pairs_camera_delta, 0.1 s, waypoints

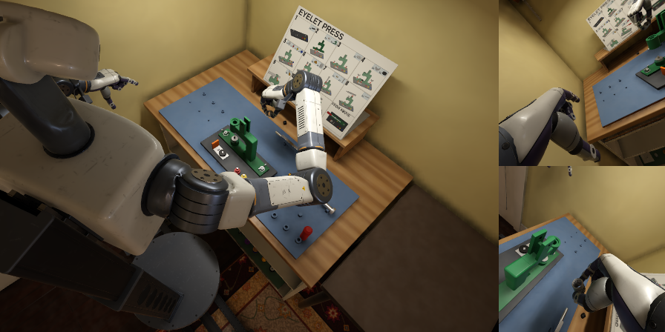R 75 -200 1025, -5 51 86, -76 -58 30, 10, tips 15 29 124, 15 63 125, 6 45 62, -10 43 56, -22 42 51. L -452 -259 996, 19 28 94, -66 75 -9, 71, tips 15 12 123, 15 -105 123, 6 -44 74, -10 -41 66, -22 -40 59. Base. Camera 961, 5 -52 -86

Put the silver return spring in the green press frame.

R: position x=-71 y=-6 z=-33 rotation rx=-24.2 ry=-20.0 rz=+5.8 grip=-10 thumb thumb_x=+1 thumb_y=+12 thumb_z=-3 index index_x=+2 index_y=-12 index_z=-3 middle middle_x=+0 middle_y=-1 middle_z=+1 ring ring_x=+1 ring_y=+0 ring_z=+0 little little_x=+1 little_y=-1 little_z=+1 | L: position x=+0 y=+0 z=+0 rotation rx=+0.1 ry=-0.4 rz=-0.2 grip=+1 thumb thumb_x=+0 thumb_y=+0 thumb_z=+0 index index_x=+0 index_y=+0 index_z=+0 middle middle_x=+0 middle_y=+0 middle_z=+0 ring ring_x=+0 ring_y=+0 ring_z=+0 little little_x=+0 little_y=+0 little_z=-1 | base forward=+0 left=+0 turn_left=+0.0
